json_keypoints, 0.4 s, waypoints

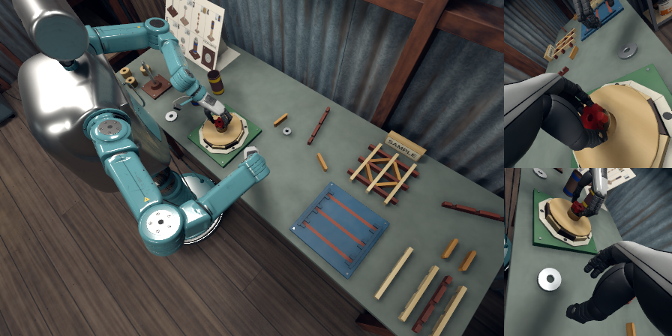R 366 -388 121, 0 0 -100, 45 89 0, 62, tips 15 8 124, 21 85 125, 4 85 125. L 369 -117 95, 0 1 -100, -62 78 1, 37, tips 17 -18 124, 23 -73 125, 4 -68 124. Base. Camera 217 -809 967, 15 44 -88, 85 -52 -12
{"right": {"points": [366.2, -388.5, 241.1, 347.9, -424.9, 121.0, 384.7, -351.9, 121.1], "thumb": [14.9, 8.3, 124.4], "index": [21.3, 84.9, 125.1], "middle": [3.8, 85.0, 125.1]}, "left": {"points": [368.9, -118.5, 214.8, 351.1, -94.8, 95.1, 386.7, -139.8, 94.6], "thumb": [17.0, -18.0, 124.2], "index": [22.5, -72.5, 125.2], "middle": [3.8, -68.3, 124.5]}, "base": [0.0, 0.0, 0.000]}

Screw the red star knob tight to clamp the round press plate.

{"right": {"points": [366.2, -388.6, 241.2, 347.6, -425.4, 121.1, 384.8, -351.7, 121.2], "thumb": [15.0, 8.1, 124.4], "index": [21.3, 85.1, 125.1], "middle": [3.8, 85.2, 125.2]}, "left": {"points": [369.3, -118.3, 214.7, 370.4, -98.1, 94.9, 368.6, -137.3, 94.6], "thumb": [16.4, -53.1, 113.2], "index": [20.3, -49.0, 118.2], "middle": [4.6, -58.9, 121.0]}}
